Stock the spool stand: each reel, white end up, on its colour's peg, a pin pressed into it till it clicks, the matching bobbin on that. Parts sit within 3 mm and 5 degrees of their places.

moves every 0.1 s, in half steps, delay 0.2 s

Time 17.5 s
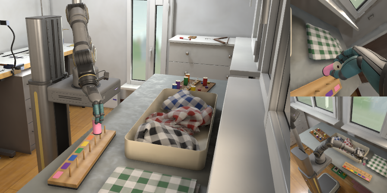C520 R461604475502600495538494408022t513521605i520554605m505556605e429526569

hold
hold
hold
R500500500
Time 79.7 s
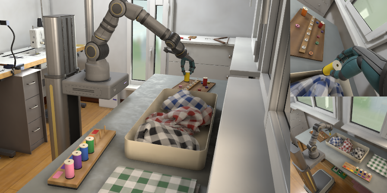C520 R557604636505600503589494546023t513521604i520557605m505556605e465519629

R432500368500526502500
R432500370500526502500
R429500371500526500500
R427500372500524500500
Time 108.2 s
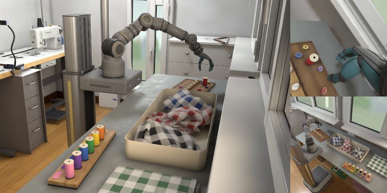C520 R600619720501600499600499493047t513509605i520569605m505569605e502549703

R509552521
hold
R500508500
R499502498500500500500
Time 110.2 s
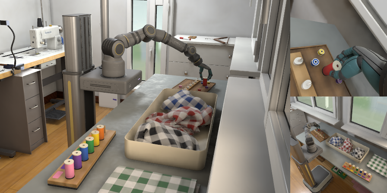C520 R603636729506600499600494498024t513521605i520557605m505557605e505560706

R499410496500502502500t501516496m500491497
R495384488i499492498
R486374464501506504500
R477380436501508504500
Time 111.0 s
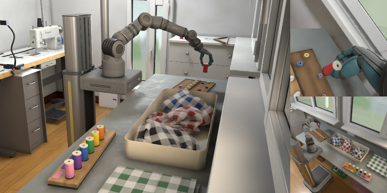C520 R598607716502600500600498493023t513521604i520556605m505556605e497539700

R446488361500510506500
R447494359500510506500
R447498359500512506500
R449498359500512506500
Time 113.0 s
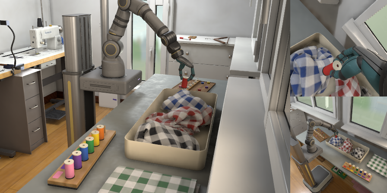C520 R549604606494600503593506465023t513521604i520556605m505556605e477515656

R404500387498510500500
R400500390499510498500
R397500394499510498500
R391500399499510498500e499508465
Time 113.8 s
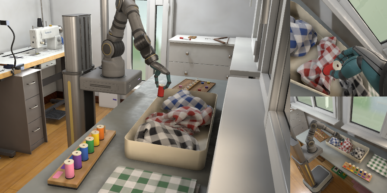C520 R516604571497600502589504454023t513521604i520556605m505556605e475517645

R377500416497512497500t502516495
R378500418497512495500
R376500419497510495500
R376502419497510495500
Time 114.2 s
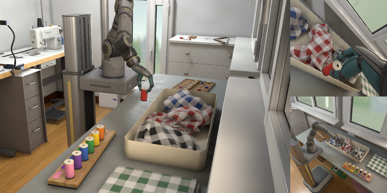C520 R496604557499600500586501449023t513521604i520556605m505556605e473520636

R376508419497510495500
R378516420497510497500
R383534423497510497500
R394548430495510497500
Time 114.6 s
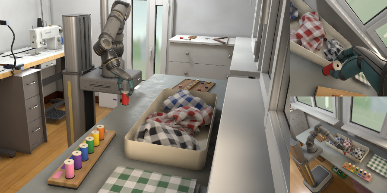C520 R476605544502600499583498444023t513521604i520556605m505556605e469526625

R420562449497508497500
R449564467497506497500
R477548484
hold
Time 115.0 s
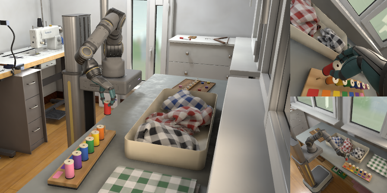C520 R461614534504600497580495440023t513521604i520556605m505556605e463535614

hold
hold
hold
R501516502
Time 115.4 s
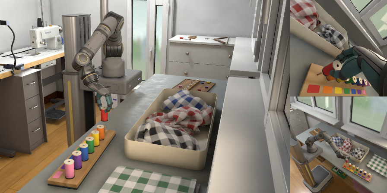C520 R460617533504600496580495440023t513521604i520556605m505556605e463537612

R501534502
R501546502e504522484
R502544500
R502546500
R502550500500500500500
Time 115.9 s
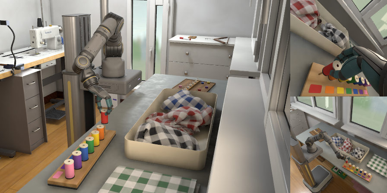C520 R460622533504600497580495440023t513521604i520556605m505556605e463540611

R502548500
R502540500
R502524500
hold
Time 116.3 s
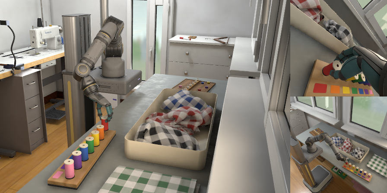C520 R460630533504600497580495440023t513521604i520556605m505556605e462543608

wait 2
Rt501512497i499494498m500494498
R502502500t500504499i500498499m500498499
Rt500499500i500501500m500501500
Rt500499500i500501500m500501500
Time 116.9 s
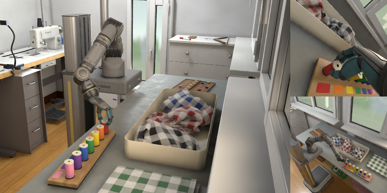C520 R460632533504600497580495440023t513521604i520556605m505556605e462544608

Rt500499500i500502500m500502500
Rt500498500i500503500m500502500
R500500500t500495500i500506500m500506500
R500496500t500495500m500506500
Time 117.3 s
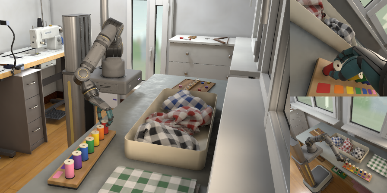C520 R460633533504600497580495440028t513518604i521559605m505559605e462544608

R500474500i500504500
R503448503500498500500
R523420514500492500500
R546406530500486500500
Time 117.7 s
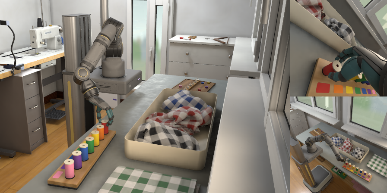C520 R460630533504600497580495440038t513514604i521564605m505564605e462543609

R578414550500482500500
R597434565500480500500
R613460576502478500500
R620478580502476500500
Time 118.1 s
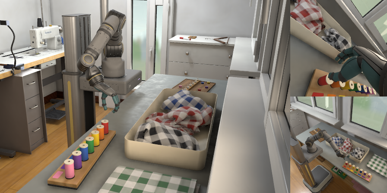C520 R470616540504600496584494447038t513514604i521564605m505565605e466532617

R624490582502476500500
R624494582500478500500
R624498582500478498500
R622498582500478498500e527476548
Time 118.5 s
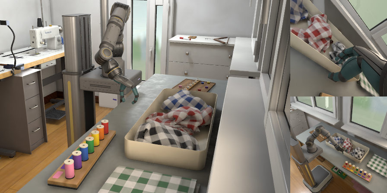C520 R489613553505600497591495458038t513514604i521564605m505565605e471525627

R622500582502476500500e526482546
R621500584500478500500e524484543
R618500587500478500500
R615498591500478500500
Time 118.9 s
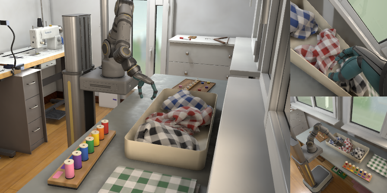C520 R509613566505600498595495470038t513514604i521564605m505565605e475521635

R612498596502478500500
R610498597500478500500
R606500603500478500500
R603500606500478498500
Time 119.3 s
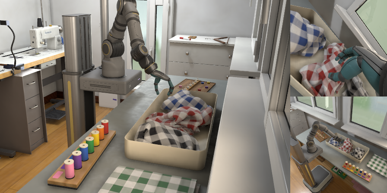C520 R528613582505600499598495482038t513514604i521564605m505565605e477519641

R598500609500476498500
R594498612500478500500
R588498617500478500500
R583500620500478500500
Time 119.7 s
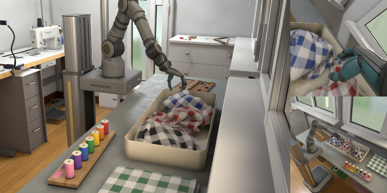C520 R544613600506600499600494494038t513514604i521564605m505565605e479518646

R579500623500478500500
R576500626502478500500
R571498629502478500500
R566498630500476498500
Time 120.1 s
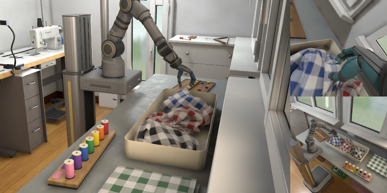C520 R557613620505600500600495507038t513514604i521564605m505565605e481517651

R560498632500476498500
R555500633500478498500
R550500636500478500500
R546500639500478500500
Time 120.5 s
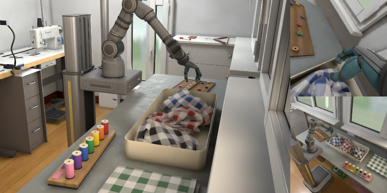C520 R567613641505600501598495520038t513514604i521564605m505565605e484518655

R541498640500478500500
R539498642502478500500
R537498641502478500500
R537500641500478500500
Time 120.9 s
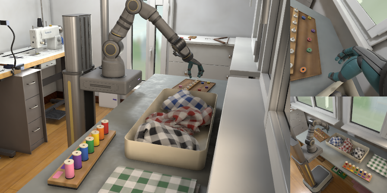C520 R574613664505600501595495532038t513514604i521564605m505565605e487519660

R535498641500478498500e530518553
R534498643500478498500
R535498641500478498500
R535498641500478500500
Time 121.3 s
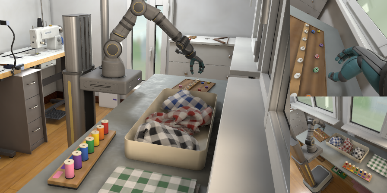C520 R580613688505600502590495543038t513514604i521564605m505565605e492522668

R535500641500478500500
R534500643502478500500
R534504643502478499500
R535508641500478498500
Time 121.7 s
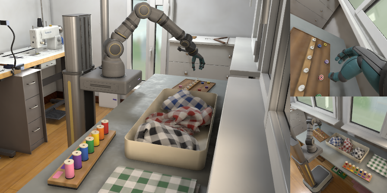C520 R586613711504600502584495554038t513514604i521564605m505565605e498528679

R534522636500478498500
R531538631500478498500
R529566614502478500500
R524586595502478500500
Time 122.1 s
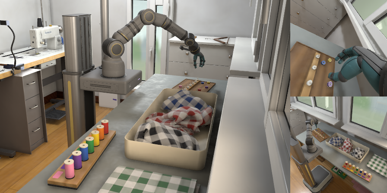C520 R591616734504600503576495564038t513514604i521564605m505565605e504539690

R516592562502482500500
R510582533502488499500
R505554514
R502528500
